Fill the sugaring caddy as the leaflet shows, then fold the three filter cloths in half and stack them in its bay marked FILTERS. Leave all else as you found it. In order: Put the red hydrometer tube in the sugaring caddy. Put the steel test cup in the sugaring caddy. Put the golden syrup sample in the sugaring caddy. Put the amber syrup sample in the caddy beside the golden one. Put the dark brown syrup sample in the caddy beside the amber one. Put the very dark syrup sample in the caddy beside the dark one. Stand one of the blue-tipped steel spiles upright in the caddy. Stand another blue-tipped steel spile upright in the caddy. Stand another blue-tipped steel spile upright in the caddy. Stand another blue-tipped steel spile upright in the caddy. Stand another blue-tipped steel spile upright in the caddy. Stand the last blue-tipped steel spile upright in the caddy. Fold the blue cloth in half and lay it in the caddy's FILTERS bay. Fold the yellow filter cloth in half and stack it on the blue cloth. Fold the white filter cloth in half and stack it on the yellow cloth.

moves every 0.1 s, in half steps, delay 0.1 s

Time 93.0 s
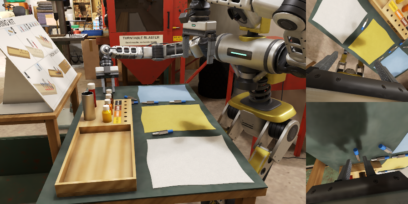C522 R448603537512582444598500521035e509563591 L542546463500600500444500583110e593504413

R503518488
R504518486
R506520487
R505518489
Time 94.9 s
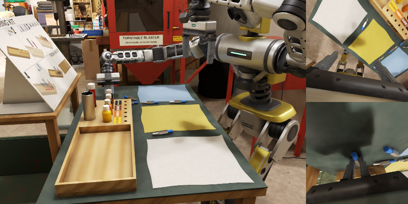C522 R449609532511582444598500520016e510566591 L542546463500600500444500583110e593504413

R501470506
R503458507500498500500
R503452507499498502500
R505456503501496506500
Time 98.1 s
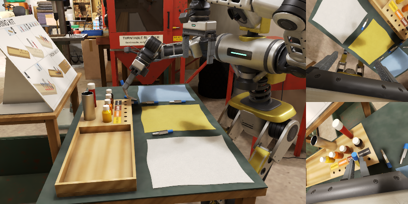C522 R472584499442579478500527596016e503562581 L542546463500600500444500583110e593504413

R504498453511478524500
R505498454513480525500
R505500454513480525500
R505500454511478524500
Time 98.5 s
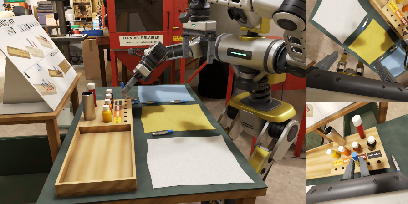C522 R473584489433570475481516597016e501564573 L542546463500600500444500583110e593504413

R504500455512480522500
R504504460512482519500
R502508466508486517500
R501514475506488513500
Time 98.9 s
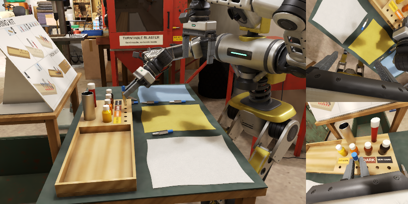C522 R474585480426561471466504594016e499566566 L542546463500600500444500583110e593504413

R502518485505492508500
R503520492
R501520498
R500514500
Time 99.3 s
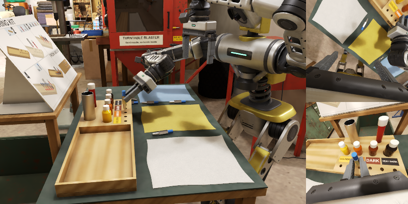C522 R474588477425558469461500592016e499567564 L542546463500600500444500583110e593504413

R499508502
hold
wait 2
R500502500
R500504500
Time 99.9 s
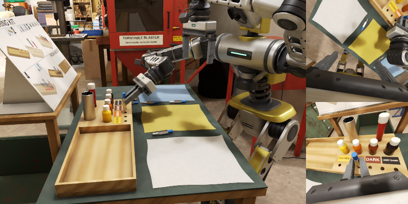C522 R474590477425558469462500592016e500568564 L542546463500600500444500583110e593504413

R501506498
R501508498
R500510500
R500510500
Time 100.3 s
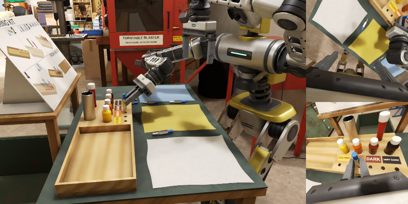C522 R474591477425558469462500592016e500569564 L542546463500600500444500583110e593504413

R500510500
R498510499
R497510501
R497508501
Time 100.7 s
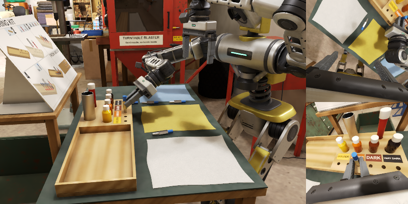C522 R475593477425558469461500592016e500570564 L542546463500600500444500583110e593504413

R497508501501500503500
R497508501
R497510501
R497510501
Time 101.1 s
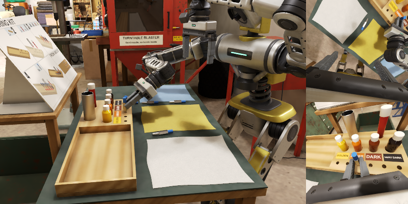C522 R475595477425558469461499592016e500570564 L542546463500600500444500583110e593504413

R497510501
R497510501
R497510501
R497508501
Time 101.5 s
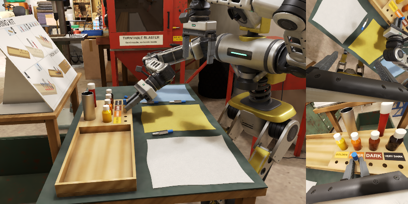C522 R475597477425558469461499592016e501571565 L542546463500600500444500583110e593504413

R496510500500500500500
R498500499
hold
hold
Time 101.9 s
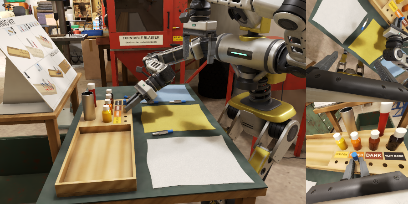C522 R475597477424557468461500592016e501571565 L542546463500600500444500583110e593504413

hold
hold
hold
R498502499500500500511
hold
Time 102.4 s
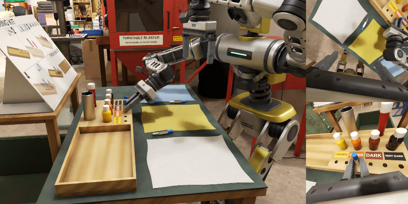C522 R475597477425558469461499592016e501571565 L542546463500600500444500583110e593504413

R498500499
hold
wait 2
R503498502
R507496504
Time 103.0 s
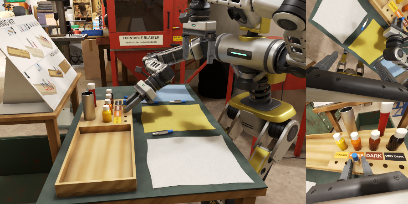C522 R474597477425558469461499592027e501571564 L542546463500600500444500583110e593504413

R513490506
R518486509
R525482513
R527480517499502497500
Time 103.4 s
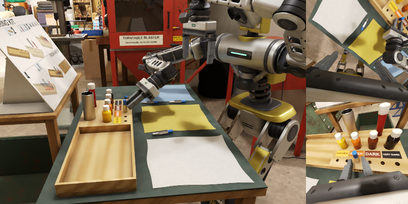C522 R477595479424558469461499592027e501571565 L542546463500600500444500583110e593504413

R523480519498504492500
R517484525498506487500
R509488534498510480500
R501490540499514476500
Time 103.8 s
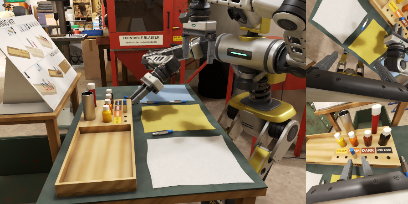C522 R482591483427561470464502593027e500569567 L542546463500600500444500583110e593504413

R497492543498514473500
R494494543497514470500
R493496545496516469500
R493496545496516469500
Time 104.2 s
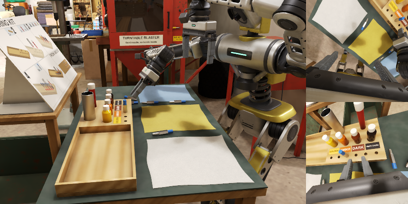C522 R481589493440576476476511596027e501565574 L542546463500600500444500583110e593504413

R495494546497516470500
R496494545497516470503
R496494545497516470500
R494494543497516470500
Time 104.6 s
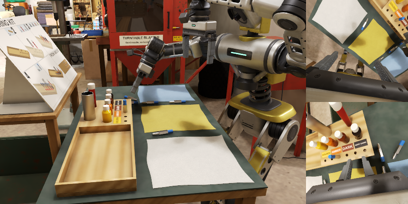C522 R480588503456587481491517598030e503562581 L542546463500600500444500583110e593504413

R494494543497516470500
R494496543496516469500
R491498544497516467500
R490502543497516470500
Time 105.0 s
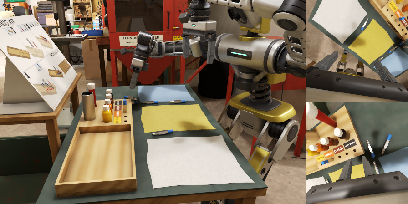C522 R479587512474595482507520598030e506559588 L542546463500600500444500583110e593504413

R488508542497514470500
R486512541497514470500
R485512540496516469500
R482512541497516470500
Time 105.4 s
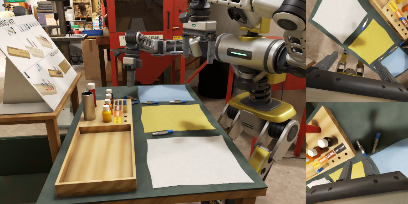C522 R476589521495598482523519596030e509557592 L542546463500600500444500583110e593504413

R482512541497516470500
R483514539497516470500
R483514539497516470500
R483512539497516470503
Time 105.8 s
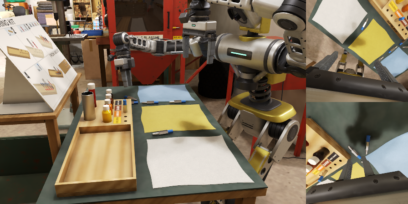C522 R472591530515597479538514591030e510557594 L542546463500600500444500583110e593504413

R483510539497516470500
R483512539497514470500
R485514535496514472500
R489516529499512476500
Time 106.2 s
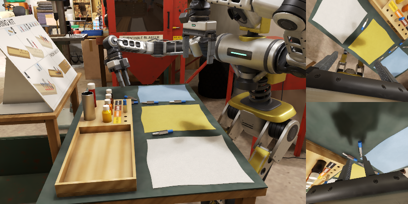C522 R469594538534591474550506586033e509558592 L542546463500600500444500583110e593504413

R496520521500510481500
R501524510498508487500
R505524503500504493500
R509522496
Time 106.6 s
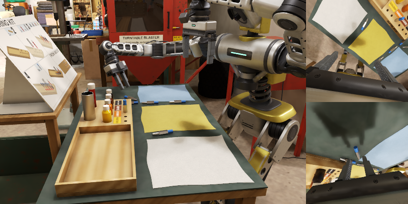C522 R468598542543585470557500582033e508560591 L542546463500600500444500583110e593504413

R508516495500500500500
R504510498
R503504499
hold
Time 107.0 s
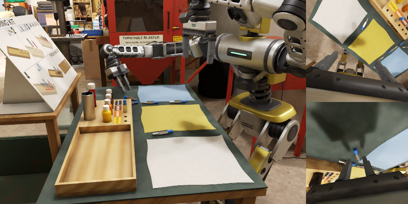C522 R469601541543585470557500582033e509561591 L542546463500600500444500583110e593504413

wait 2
R501502498
R502506497
R505510496
R508512495
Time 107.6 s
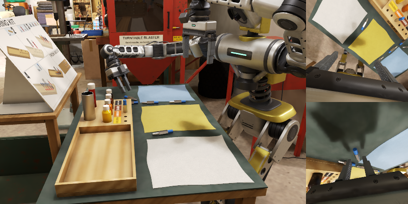C522 R470602541543585470557500582033e509561592 L542546463500600500444500583110e593504413

R509516494
R509518494499502497500
R511520493
R511520493500500500497
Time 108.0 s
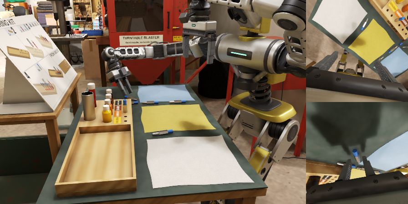C522 R471605539544585470557500582033e510562592 L542546463500600500444500583110e593504413

R509518494
R508516495
R505510496500502500500
R504506498
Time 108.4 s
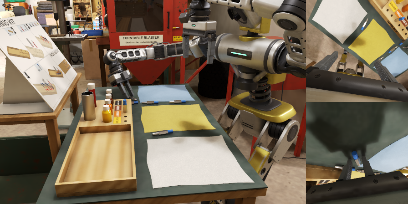C522 R474609538544585470557500582030e510563593 L542546463500600500444500583110e593504413

hold
hold
hold
R500500500500500500470
hold
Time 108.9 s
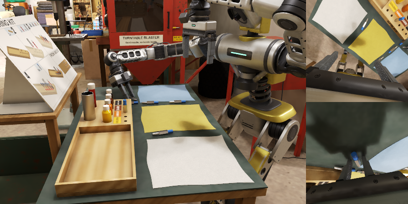C522 R474610538544585469558500582030e511563594 L542546463500600500444500583110e593504413

hold
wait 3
R500496500
R500490500
R500478500
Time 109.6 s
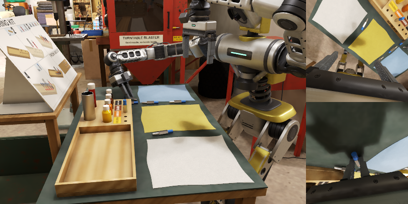C522 R474610538544585469558500582016e511563594 L542546463500600500444500583110e593504413

R500470500
R498462499
R499458497501498503500
R501460494500496507500
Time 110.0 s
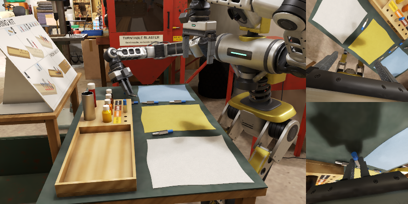C522 R474604538543585469558500581016e510562594 L542546463500600500444500583110e593504413

R502464489500494512500
R502474482501492517500
R502482478503490521500
R501488475505488526500
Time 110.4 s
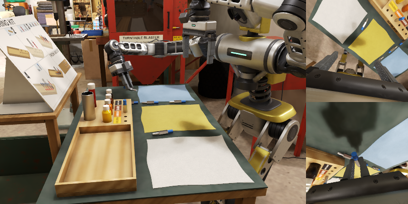C522 R474596535537588472554504584016e510559594 L542546463500600500444500583110e593504413

R503490473504486528500
R503490473503486530500
R502490471503486530500
R502490471505486529500
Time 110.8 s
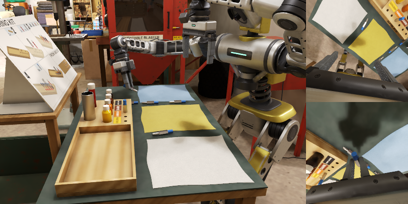C522 R475594530521595477544512589016e510558595 L542546463500600500444500583110e593504413

R502492471505486529500
R502490471503486530500
R502490471503486530500
R502490471505486529500
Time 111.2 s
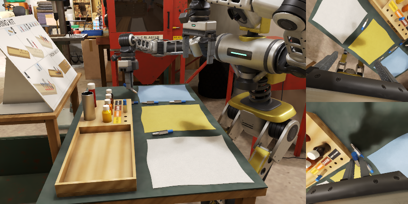C522 R475592523501598481531517593016e510558594 L542546463500600500444500583110e593504413

R502488471505486529500
R502488471503486530500
R502488471503486530500
R502490471504486528500
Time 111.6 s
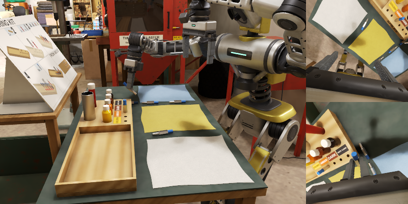C522 R475590518483597484519519596016e508559591 L542546463500600500444500583110e593504413

R500490469505486529500
R498490468504486531500
R500492467503486530500
R498496466504486528500
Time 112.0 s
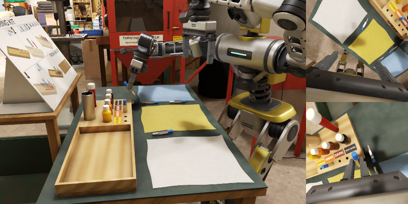C522 R476587510461591483502519598016e506560588 L542546463500600500444500583110e593504413

R496498465505486529500
R494496464504486531500
R496496465503486530500
R497498463504486528500
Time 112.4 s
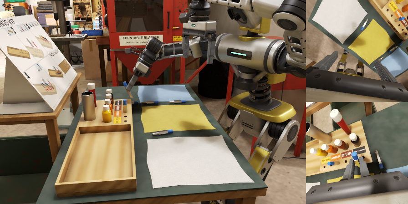C522 R475587503444581481488515598016e504562583 L542546463500600500444500583110e593504413

R496498465505486529500
R497496463504486531500
R496496465503488530500
R497500467503488525500
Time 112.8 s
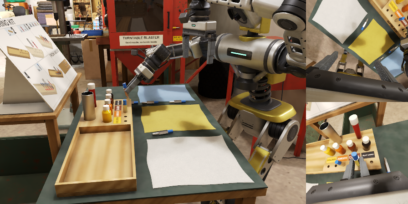C522 R474586495430567477475508597016e502565577 L542546463500600500444500583110e593504413

R499504471503490521500
R498508477502492515500
R497512482502494513500
R497514489
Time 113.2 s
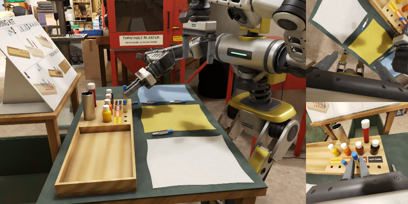C522 R474587489422556472468501595016e502568573 L542546463500600500444500583110e593504413

R497512493
R498510496
R498508499
R500504500
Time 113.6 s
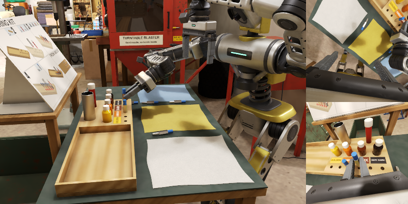C522 R473589487420554472466500594016e502569572 L542546463500600500444500583110e593504413

hold
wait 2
R503502499
R503506499
R503510499e499496502
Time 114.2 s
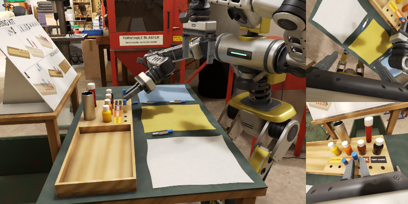C522 R473590487420554472466500594016e502569572 L542546463500600500444500583110e593504413

R500510500e497490505
R500508500e496488502
R500508500e497490501
R500508500e496488502
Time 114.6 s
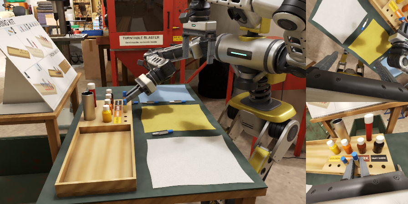C522 R473592487420553472466500594016e502568573 L542546463500600500444500583110e593504413

R499510502e497488501
R499510502e497488501
R500508500e497490501
R500508500e497488498
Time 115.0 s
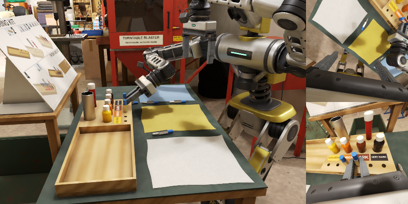C522 R473594487420554472466500594016e501566573 L542546463500600500444500583110e593504413

R500508500e496486500
R500508500e497488498
R500510500e497488498
R500508500e497486498
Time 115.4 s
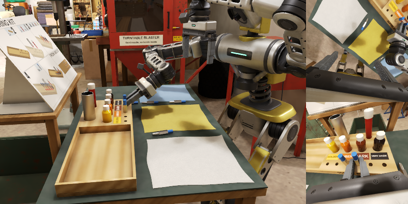C522 R473596487420554472467500594016e500563573 L542546463500600500444500583110e593504413

R500508500e497486498
R500508500e497488498
R500508500e497490498
R500510500e498492496
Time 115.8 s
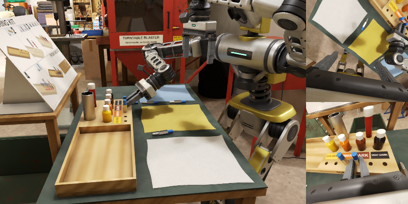C522 R473597487420553472466500594016e500560572 L542546463500600500444500583110e593504413

R500500500500500500500
hold
hold
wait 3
R500500500500500500511
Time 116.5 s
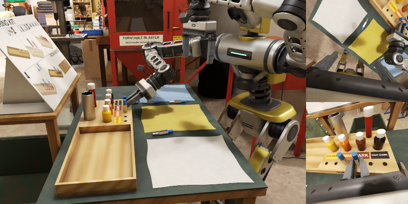C522 R473597487420553472466500594016e499559572 L542546463500600500444500583110e593504413

hold
hold
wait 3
R503498499
R506496501
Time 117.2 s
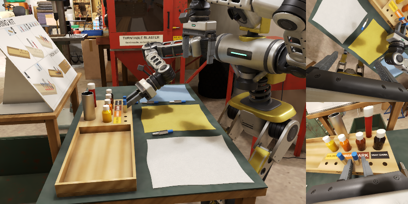C522 R473597487420553472467500594027e499559572 L542546463500600500444500583110e593504413

R514490504
R521486508
R527482510
R526482511498502499500
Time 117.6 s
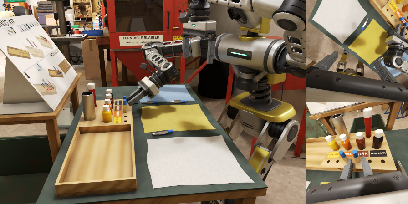C522 R477595488420553472467500594027e499558572 L542546463500600500444500583110e593504413

R523482512493506496500
R519486512490510494500
R511488512486516492500
R506492513482520491500
